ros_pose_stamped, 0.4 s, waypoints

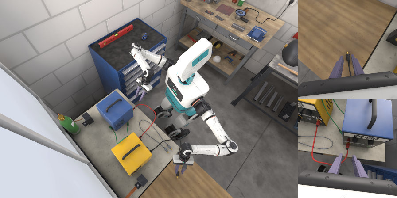R 410 -109 167, 39 11 -91, 27 -96 0, 39. L 410 514 76, 22 36 -91, 84 -54 0, 31. Base. Camera 695 472 1314, -27 -41 -87, -87 49 4
right_pose: {position: {x: 0.4099, y: -0.1086, z: 0.1675}, orientation: {x: -0.969, y: -0.135, z: -0.207, w: 0.027}}
right_gripper: {position: 0.0394}
left_pose: {position: {x: 0.4100, y: 0.5144, z: 0.0759}, orientation: {x: -0.856, y: -0.471, z: -0.188, w: 0.104}}
left_gripper: {position: 0.0314}
base: {forward: 0.0000, left: 0.0000, turn_left: 0.000}

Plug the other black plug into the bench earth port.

right_pose: {position: {x: 0.4099, y: -0.1086, z: 0.1676}, orientation: {x: -0.969, y: -0.135, z: -0.207, w: 0.027}}
left_pose: {position: {x: 0.4140, y: 0.5165, z: 0.0166}, orientation: {x: -0.853, y: -0.475, z: -0.188, w: 0.104}}
base: {forward: 0.0001, left: 0.0000, turn_left: 0.000}
